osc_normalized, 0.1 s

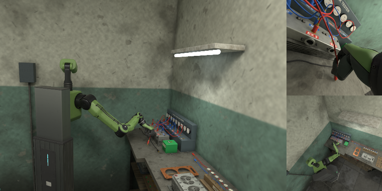R 440 -581 855, -11 -15 -98, 9 -99 14, 0, tips 17 42 106, 19 50 108, 7 45 63, -10 43 55. Base. Camera -1133 -1007 1513, 94 31 -16, 32 -95 5

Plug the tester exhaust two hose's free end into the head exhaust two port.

[-0.007, 0.029, -0.065, 0.051, 0.088, 0.038, 0.99, 0.000, 0.000, 0.000, 0.000, 0.000, 0.000, 0.000, 0.000, 0.000, 0.000, 0.000, 0.000, 0.000, 0.000, 0.000]
